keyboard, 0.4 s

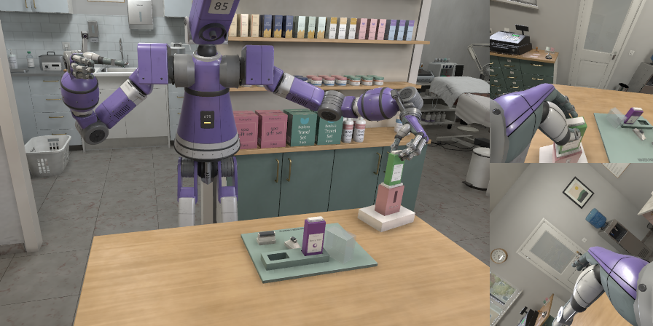R -367 105 1006, 94 4 -35, -35 -3 -94, 96, tips 15 -12 123, 21 106 124, 4 106 125, -13 107 122. L 484 354 1069, -59 75 -30, -48 -2 88, 19, tips 15 -28 124, 24 -62 125, 7 -63 125, -10 -44 56. Base. Camera 1438, 1 35 94, 100 -3 0

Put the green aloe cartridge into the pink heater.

L> a1 f43 x15
